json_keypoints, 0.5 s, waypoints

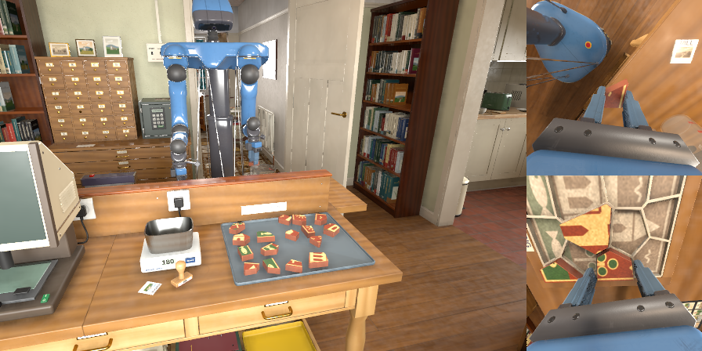R 571 -96 37, 0 0 -100, 91 41 0, 68. L 268 249 96, 0 0 -100, 74 68 0, 33. Base. Camera 2034 355 642, -94 -3 -34, -3 100 0
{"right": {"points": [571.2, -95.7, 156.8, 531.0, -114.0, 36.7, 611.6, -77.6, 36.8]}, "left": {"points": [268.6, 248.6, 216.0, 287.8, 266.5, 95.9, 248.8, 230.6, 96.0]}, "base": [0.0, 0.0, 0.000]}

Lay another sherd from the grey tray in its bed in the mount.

{"right": {"points": [569.9, -96.3, 169.6, 529.9, -114.5, 49.5, 610.5, -78.1, 49.7]}, "left": {"points": [276.4, 242.1, 217.3, 295.5, 256.8, 97.8, 263.6, 227.9, 96.9]}, "base": [0.2, -0.1, 0.000]}
